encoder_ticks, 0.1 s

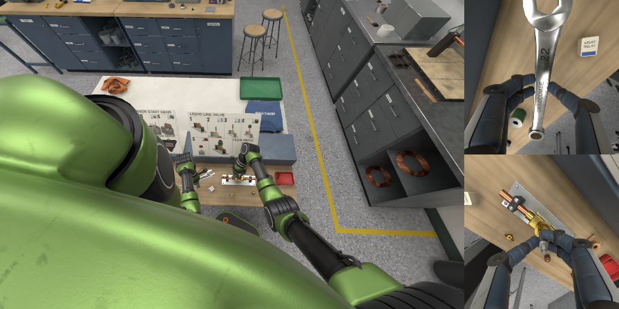R joints -43 25 51 34 -97 58, 392 149 903, 1 0 -100, 96 -30 1, 4, tips 0 -11 144, 12 7 144, -12 12 146. L joints 44 -18 97 5 -110 10, 240 371 874, 9 13 -99, -58 -80 -16, 17, tips 0 17 145, 12 -17 146, -12 -16 146. Torso joints 832. Base. Head 29 63. Camera 88 32 1818, 40 21 -89, 48 -88 0
1561,2328,2629,2431,949,2704,4,0,-11,144,12,7,144,-12,12,146,2551,1846,3155,2103,797,2167,17,0,17,145,12,-17,146,-12,-16,146,832,0,0,2048,2372,2766

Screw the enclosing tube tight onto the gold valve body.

1575,2234,2770,2510,1149,3037,0,0,4,137,12,2,142,-12,-2,140,2550,1846,3156,2103,796,2167,2,0,-10,132,12,7,135,-12,8,134,832,0,0,2048,2372,2766
